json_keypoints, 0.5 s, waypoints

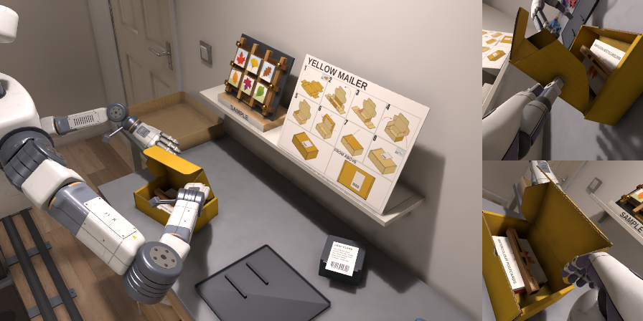R 476 -165 949, 18 23 -96, 58 76 29, 80, tips 15 0 124, 21 95 125, 4 94 126, -12 94 122, -28 95 107. L 544 164 938, 45 -10 -89, -13 98 -18, 30, tips 58 -103 74, 26 -144 97, 4 -153 102, -18 -145 97, -40 -123 85. Base. Camera -53 -1118 1899, 49 65 -58, 79 -61 -1
{"right": {"points": [455.1, -192.5, 1063.5, 447.5, -203.0, 934.2, 505.3, -127.1, 963.0], "thumb": [15.4, -0.4, 124.3], "index": [21.1, 94.6, 125.0], "middle": [3.6, 93.8, 125.7], "ring": [-12.4, 94.5, 121.9], "little": [-27.9, 95.3, 106.9]}, "left": {"points": [490.7, 176.1, 1044.4, 540.9, 188.0, 933.2, 547.4, 139.1, 942.2], "thumb": [57.6, -103.3, 74.1], "index": [26.3, -143.7, 96.6], "middle": [4.3, -153.2, 102.2], "ring": [-17.8, -144.8, 97.3], "little": [-40.3, -122.7, 84.8]}, "base": [0.0, 0.0, 0.000]}

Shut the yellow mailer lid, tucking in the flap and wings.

{"right": {"points": [444.2, -193.8, 1040.1, 436.7, -204.5, 910.8, 494.5, -128.7, 939.5], "thumb": [15.5, -0.4, 124.3], "index": [21.1, 94.1, 125.0], "middle": [4.5, 94.8, 124.7], "ring": [-12.3, 94.6, 121.9], "little": [-27.6, 94.9, 107.2]}, "left": {"points": [470.7, 173.6, 1026.8, 530.7, 186.6, 920.8, 536.3, 138.3, 929.6], "thumb": [56.0, -104.2, 74.4], "index": [27.2, -142.7, 97.6], "ring": [-17.9, -144.9, 97.2], "little": [-40.9, -122.9, 84.2]}}
